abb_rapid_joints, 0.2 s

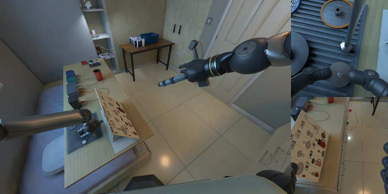R joints 116 72 -75 142 -68 3 -135, 480 -169 498, 64 44 -63, 57 -82 0, 126, tips 0 -75 145, 23 74 147, 0 74 147, -23 74 147. L joints 75 49 -111 103 -59 -53 -95, 546 348 42, 47 35 -81, 56 -83 -3, 20, tips 0 20 129, 23 -101 130, 0 -18 130, -23 -101 130. Torso joints 790. Base. Camera 135 -9 739, 70 -7 -71, -10 -99 0
T_ROB_R: MoveAbsJ [116.3,71.6,-74.8,142.0,-68.2,3.0,-134.5], vmax, fine, tool0;
T_ROB_R: g_MoveTo 126.1;
T_ROB_R: Set_thumb [0.0,-75.3,145.1];
T_ROB_R: Set_index [23.0,73.6,146.7];
T_ROB_R: Set_middle [0.0,73.6,146.7];
T_ROB_R: Set_ring [-23.0,73.6,146.7];
T_ROB_L: MoveAbsJ [75.0,49.1,-111.0,103.5,-59.0,-52.5,-95.2], vmax, fine, tool0;
T_ROB_L: g_MoveTo 20.3;
T_ROB_L: Set_thumb [0.0,19.9,128.7];
T_ROB_L: Set_index [23.0,-101.4,130.3];
T_ROB_L: Set_middle [0.0,-18.1,130.3];
T_ROB_L: Set_ring [-23.0,-101.4,130.3];
Set_torso [789.9];
Set_base [0.0,0.0,0.0];

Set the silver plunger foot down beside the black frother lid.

T_ROB_L: MoveAbsJ [75.0,49.3,-111.1,103.6,-58.7,-52.5,-95.4], vmax, fine, tool0;
T_ROB_L: g_MoveTo 19.5;
T_ROB_L: Set_thumb [0.0,18.9,128.8];
T_ROB_L: Set_index [23.0,-103.4,129.1];
T_ROB_L: Set_middle [0.0,-17.9,130.1];
T_ROB_L: Set_ring [-23.0,-103.4,129.1];
Set_base [0.0,-0.2,0.0];
